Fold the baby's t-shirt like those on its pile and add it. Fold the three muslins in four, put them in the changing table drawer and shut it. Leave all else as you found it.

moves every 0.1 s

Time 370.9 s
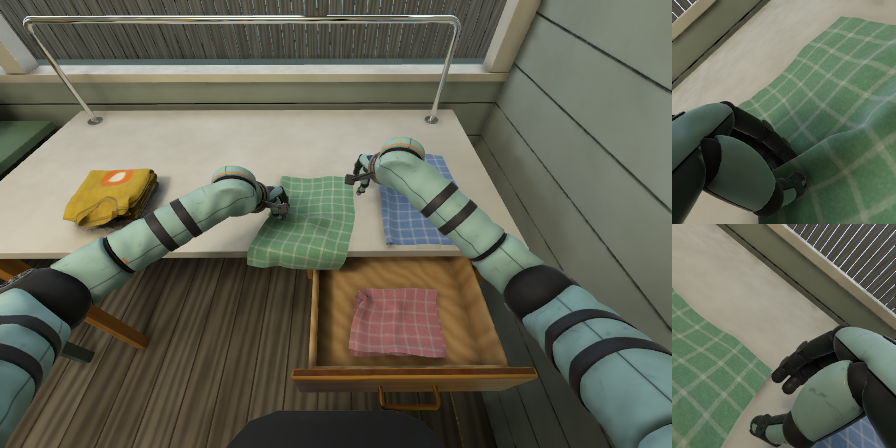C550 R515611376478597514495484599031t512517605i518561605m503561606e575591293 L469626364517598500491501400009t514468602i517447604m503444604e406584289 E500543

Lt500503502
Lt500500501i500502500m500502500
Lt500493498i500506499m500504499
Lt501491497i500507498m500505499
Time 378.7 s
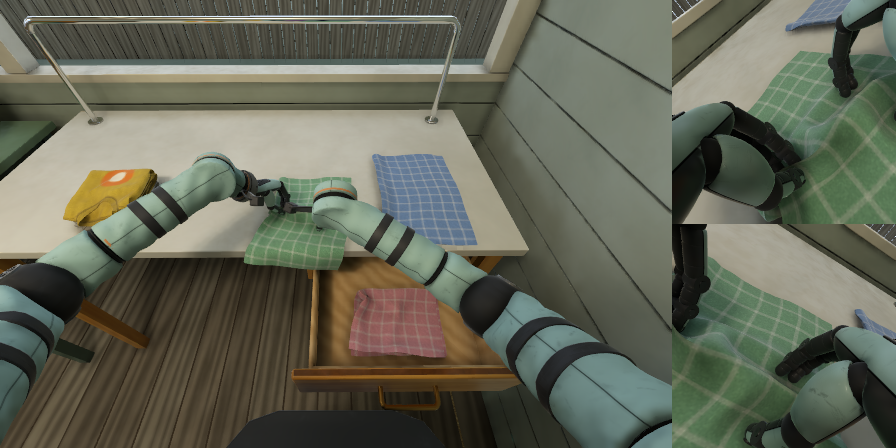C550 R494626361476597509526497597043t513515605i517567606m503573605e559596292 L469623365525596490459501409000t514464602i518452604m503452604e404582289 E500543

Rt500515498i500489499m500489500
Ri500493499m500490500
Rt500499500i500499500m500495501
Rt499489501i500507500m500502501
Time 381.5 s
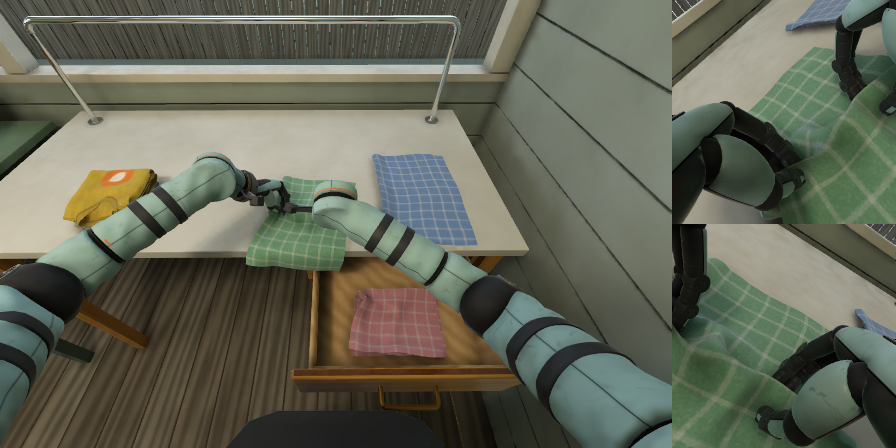C550 R494626361476597509526497597018t514527602i517555604m504560604e559596292 L469623365525596490459501409000t514464602i518452604m503452604e404582289 E500543

Rt500507499i500495499
Rt500504500i500497500m500496501
Rt500502500m500497500
Rt500503500i500497500m500496500
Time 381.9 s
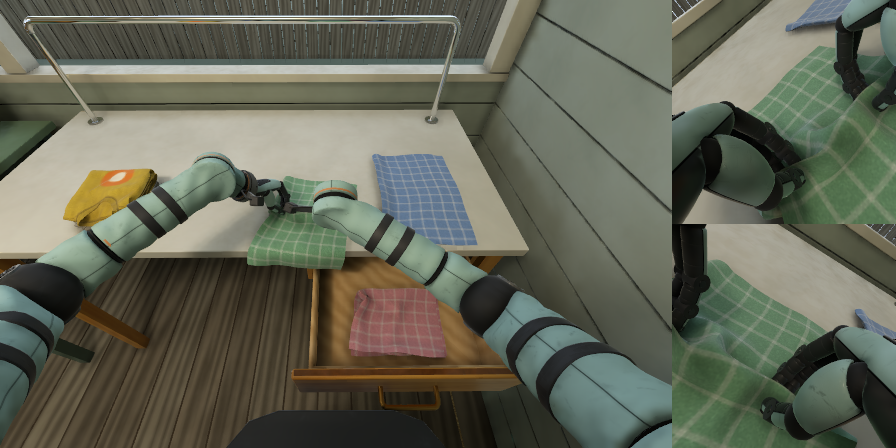C550 R494626361476597509526497597009t514532602i517552604m504556604e559596292 L469623365525596490459501409000t514464602i518452604m503452604e404582289 E500543

Rt500502500
Rt500503499i500497499m500496500
Rt500506498i500496499m500496500
Rt500507498i500495499m500496500
Rt501511496i500493498m500495499
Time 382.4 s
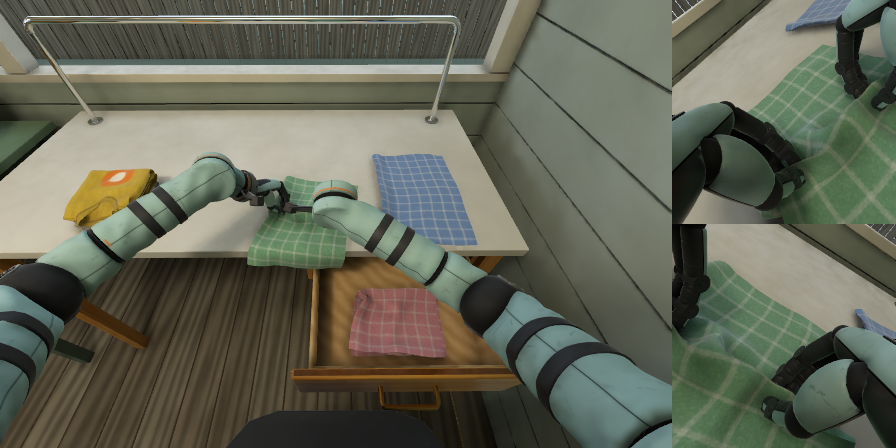C550 R494626361476597509526497597005t514533602i517549604m504553604e559596292 L469623365525596490459501409000t514464602i518452604m503452604e404582289 E500543

Rt501512496i500492498m500494499
Rt501512495i500492497
Rt501513495m500495499
Ri499491497m500494499
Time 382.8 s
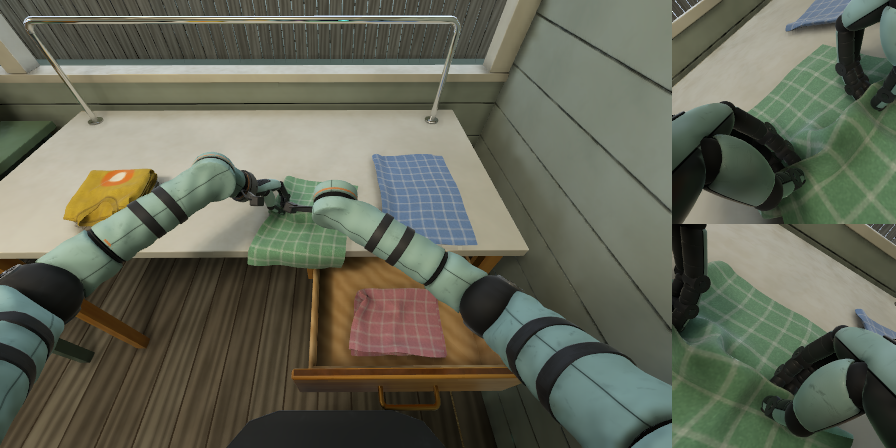C550 R494626361475597509526498597003t514534603i517548604m504551605e559596292 L469623365525596490459501409000t514464602i518452604m503452604e404582289 E500543

Rm500494498
Rt501514494
Ri500491497m500494498
hold
R501501499500500500500
Rt501515494i499491496m500494498
hold
Ri499490496
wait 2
R501498499500499500500 L501496499500499500500
R501494499500497500500 L501493498500497500500
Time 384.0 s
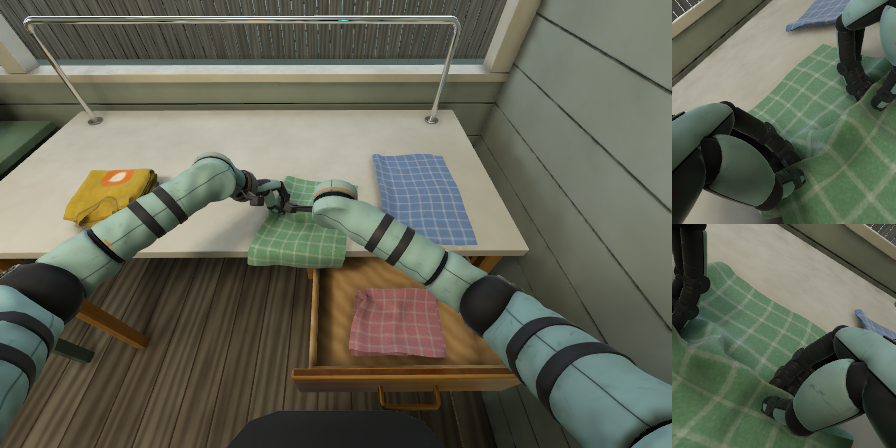C550 R494626361475596509526497597002t513534603i517547604m504550605e559596292 L469623365525596490459501409000t514464602i518452604m503452604e404582289 E500543

R501489499500495500500t502515494m500494498 L500490497500496500500
R502484499500494500500 L500487496500495500500
R502480499499494500500 L500485496500493500500
R502480499499493500500t502515494 L501484496500493500500
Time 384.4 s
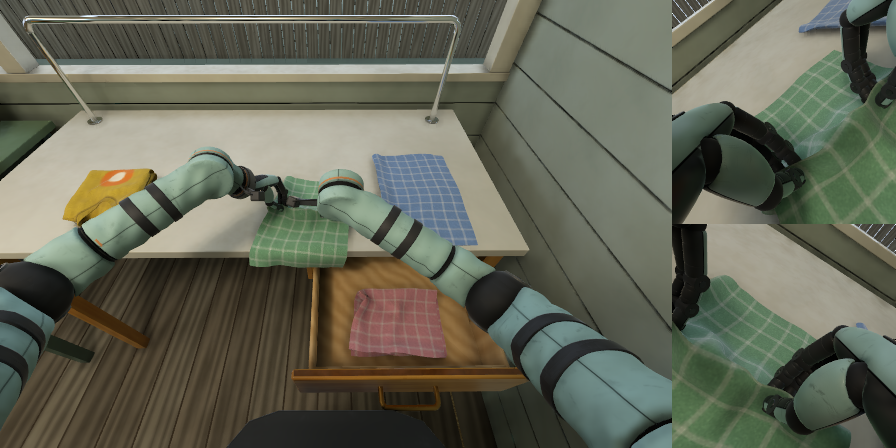C550 R494620361475597506517498598000t513535603i517547604m504548604e561594293 L469618364526596492468501405000t515464602i518452604m503452604e402580288 E500543

R501480499500493500500i500490496 L501483497500493500500
R502480500500493500500m500495498 L500483497500493501500
R502480500499492500500 L500482497500493501500
R501480500499492500500t502515493 L500482496500493501500
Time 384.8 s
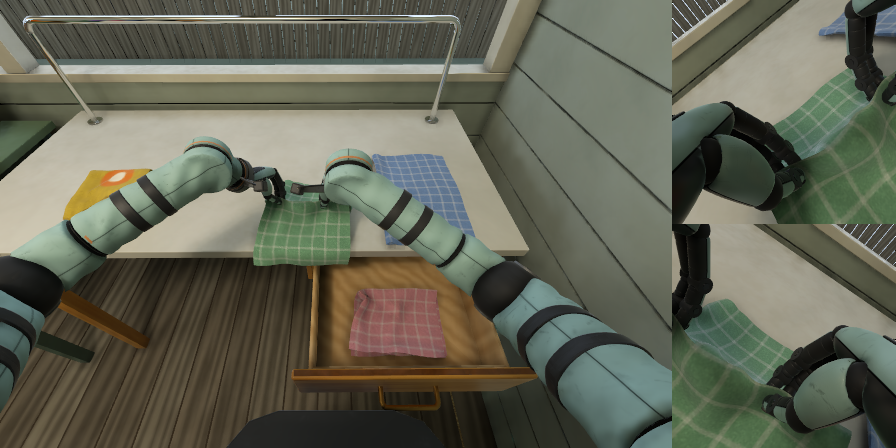C550 R494612361475597503506499600000t513535603i519547604m504548605e564590295 L468611363526596495478501402000t515464602i518452604m503452604e401577289 E500543

R502481501499493500500 L501482496500493502500
R502483501500494499500 L501483497500493502500
R501486500500495499500 L501487498500495501500
R501489500500497500500e502491505 L500490498500497501500
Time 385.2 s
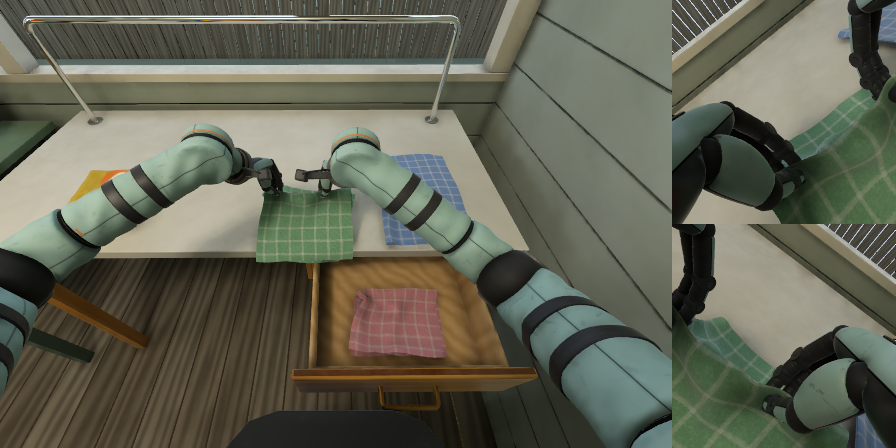C550 R495605362476597500497499600000t513535603i519547604m504548605e564587298 L468605362525597497487500401000t515464602i518452604m503452604e400574290 E500543

L500493498500498501500
R501497499500499500500
hold
hold
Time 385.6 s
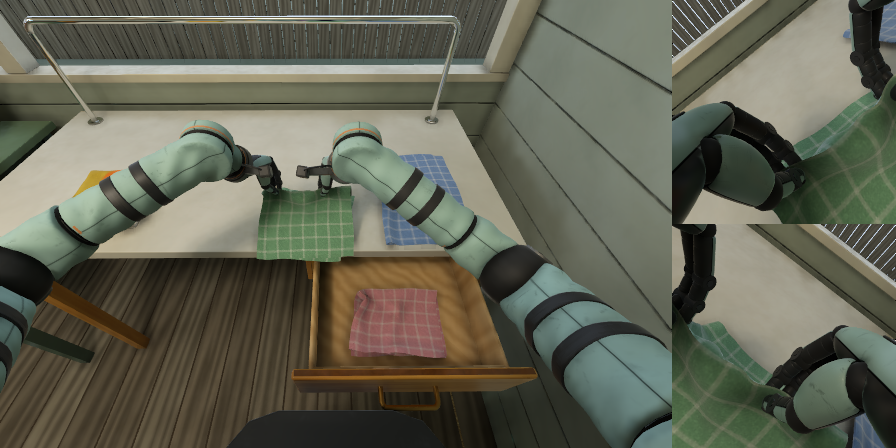C550 R495604362476597499495500600000t513535603i519547604m504548605e565585298 L468604362524597498490500401000t515464602i518452604m503452604e400573291 E500543

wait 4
R501495498 L501495498
R501490498 L501490498
R502485497 L500485497
R502482495 L500481496
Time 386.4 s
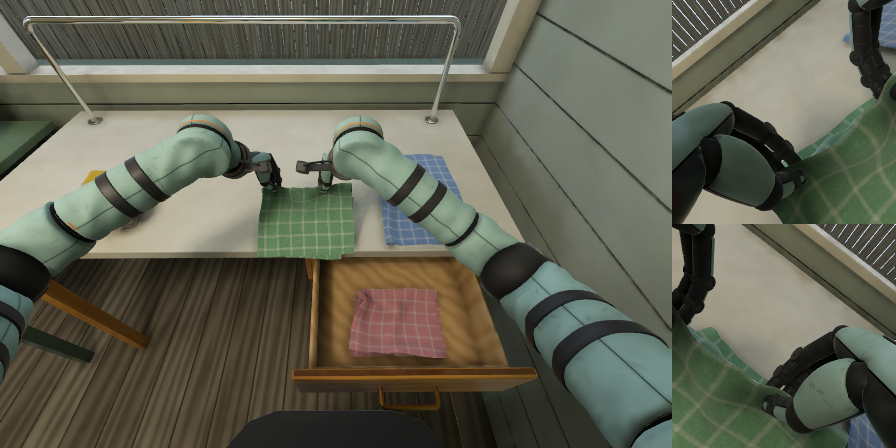C550 R495600362476597499495500600000t513535603i519547604m504548605e565584299 L468600362524597498489500401000t515464602i518452604m503452604e400571291 E500543

R501479494 L500479494
R501478494 L501479493
R502479492 L501479493
R502480491 L501479492
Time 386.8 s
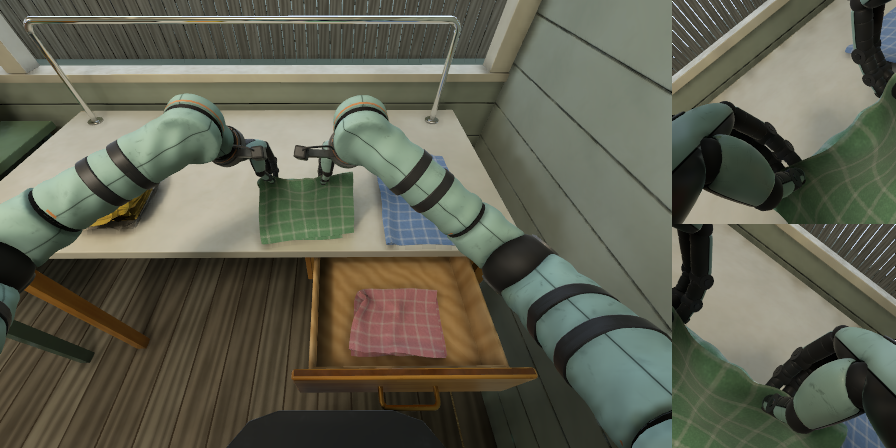C550 R495593360476597499495499600000t513535603i519547604m504548605e565581301 L468593360524597498490500401000t515464602i518452604m503452604e398566292 E500543

R501481491 L502480491
R501482491 L502483490
R502486491 L501486491
R502490493 L502489493
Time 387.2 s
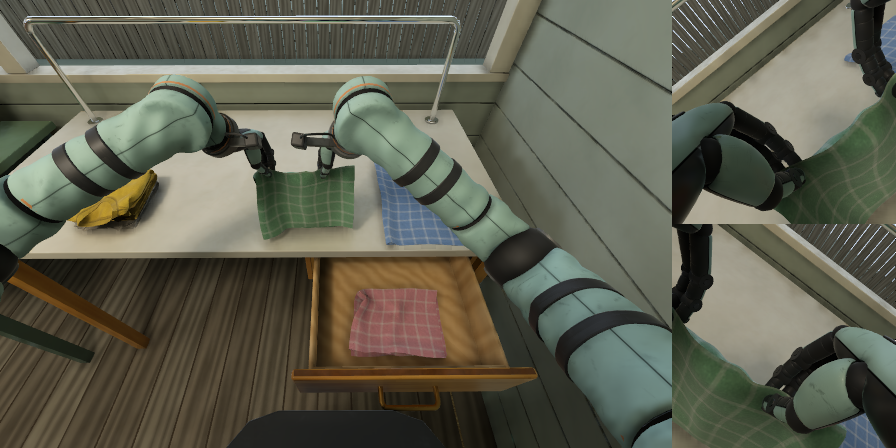C550 R495586356476597499495499600000t513535603i519547604m504548605e566579302 L468586356524597498490500401000t515464602i518452604m503452604e397562292 E500543

R501494496 L501494496
hold
hold
hold
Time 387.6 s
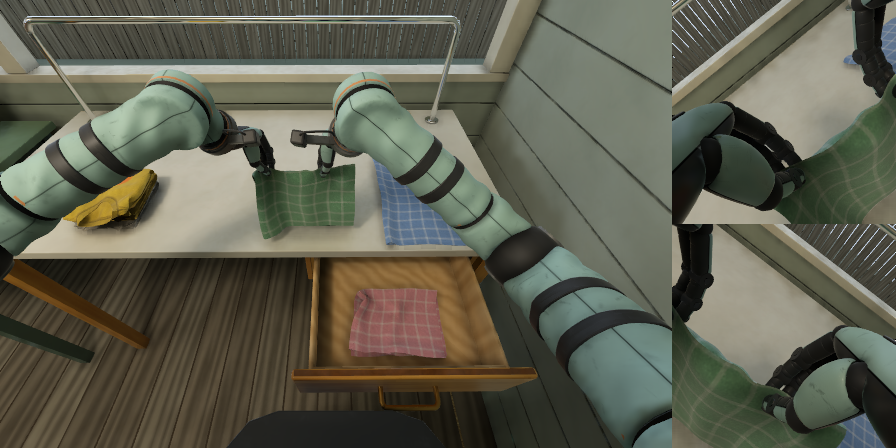C550 R496584355476597499495500600000t513535603i519547604m504548605e566578302 L468584355524597498490500401000t515464602i518452604m503452604e396561292 E500543

L501498499
hold
hold
hold
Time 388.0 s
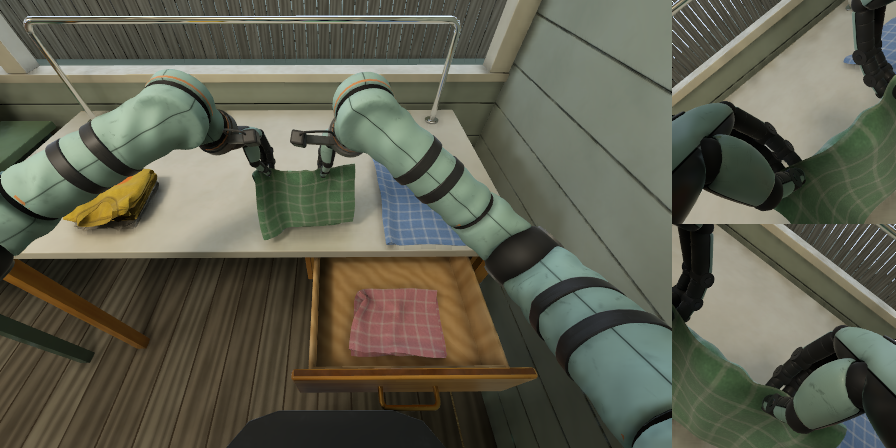C550 R496584355476597499495500600000t513535603i519547604m504548605e566578302 L469584355524597498489500401000t515464602i518452604m503452604e396561292 E500543

R501498499
hold
hold
hold
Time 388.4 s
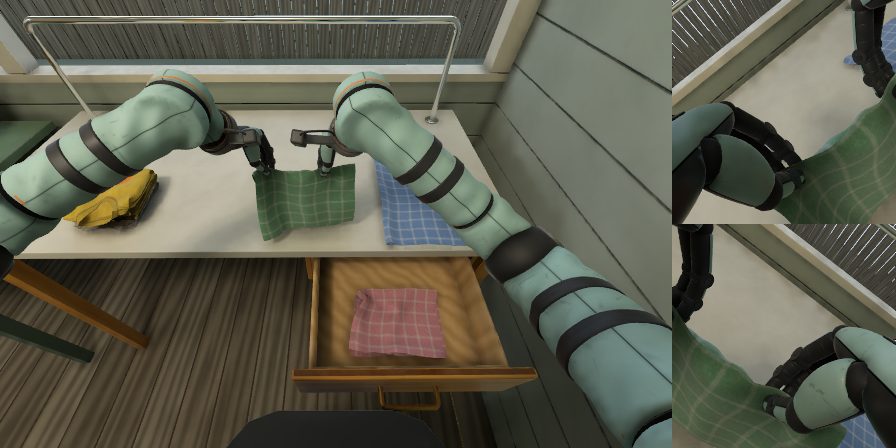C550 R496584355476597499495500600000t513535603i519547604m504548605e566578302 L469584355524597498489500401000t515464602i518452604m503452604e396561292 E500543

hold
hold
hold
hold
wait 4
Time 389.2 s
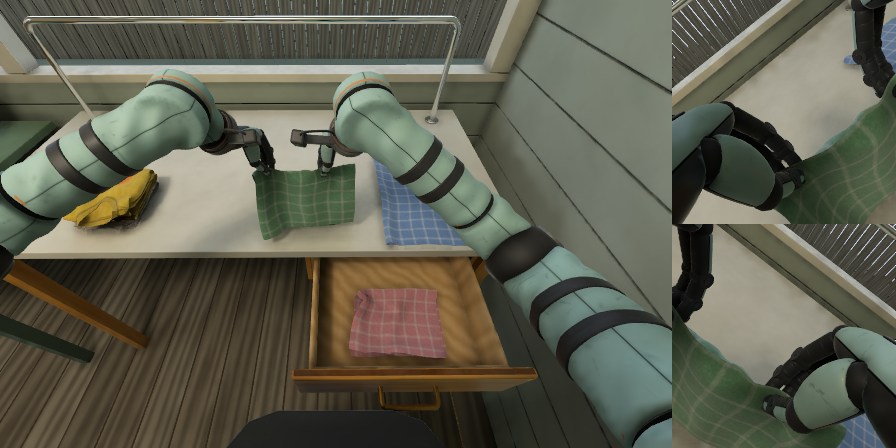C550 R496584355476597499495500600000t513535603i519547604m504548605e566578302 L469584355524597498489500401000t515464602i518452604m503452604e396561292 E500543

R504498493 L504498494
R508498488 L508498488
R513498483499500500500 L513498483499500500500
R516498479498500500500 L516498479
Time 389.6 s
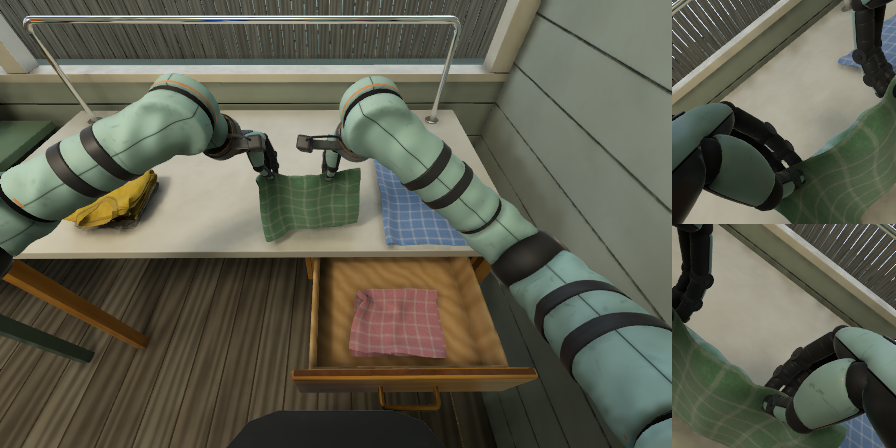C550 R498584352476597499495500600000t513535603i519547604m504548605e569580301 L471584352524597498490500401000t515464602i518452604m503452604e397561292 E500543

R518499477 L518498477499500500500
R519499476498500500500 L520498476498500500500
R520498476 L521499476
R521498477497500500500 L521499477498500500500
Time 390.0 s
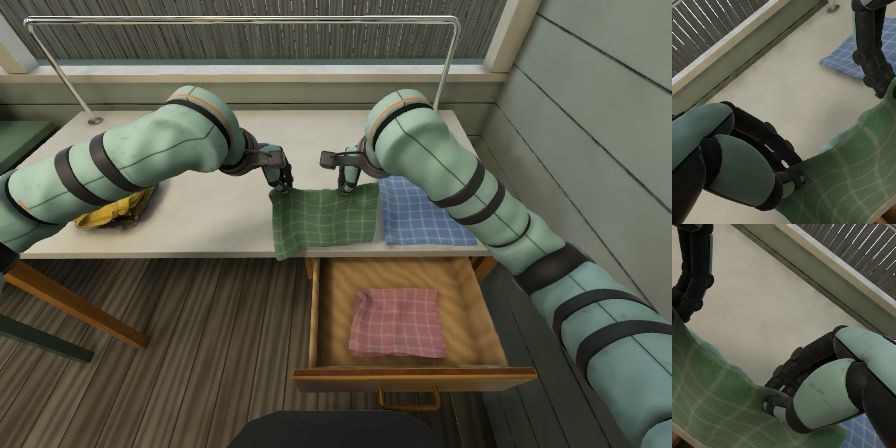C550 R507584341475597497495502600000t513535603i519547604m504548605e577582298 L480584341524597496490498401000t515464602i518452604m503452604e399559294 E500543

R521499478 L521498478497501501500
R521499478497500499500 L521499478497501501500
R523500479497500499500 L522500479497500500500
R524503480497500500500e523502489 L524502480497500500500
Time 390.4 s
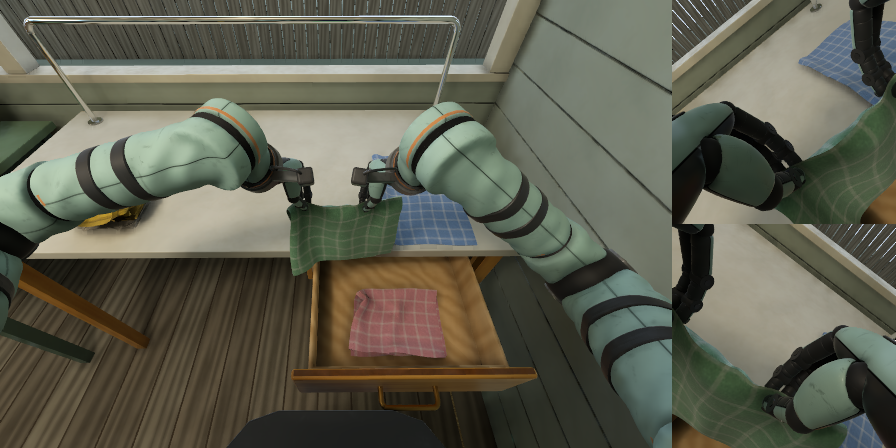C550 R514584333476597494495505600000t513535603i519547604m504548605e588581295 L487584333523597492489494401000t515464602i518452604m503452604e404557298 E500543

R525506481496500500500e523505486 L525505481497500500500
R526508482496500499500e524505484 L526508482497500500500
R525509482496500499500e523507481 L525510482497500500500
R523511483496500500500 L524512482496500500500
